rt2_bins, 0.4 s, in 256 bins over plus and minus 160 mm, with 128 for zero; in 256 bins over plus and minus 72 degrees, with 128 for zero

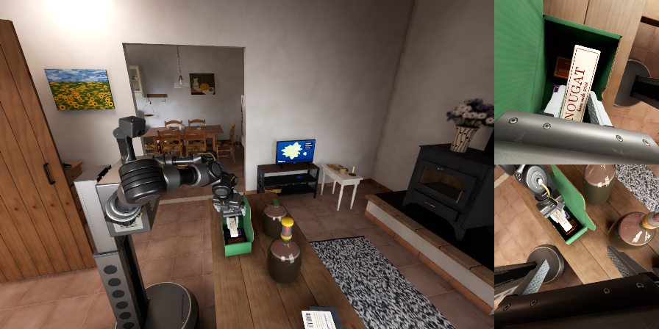R 503 -261 385, 22 41 -88, 88 -47 0, 110. L 546 -20 109, 0 -20 -98, -100 4 0, 41. Base. Camera 383 -1056 930, 22 90 -37, 97 -24 0

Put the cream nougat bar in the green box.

0 128 128 128 128 128 128 0 126 129 112 127 128 128 163 128 128 128
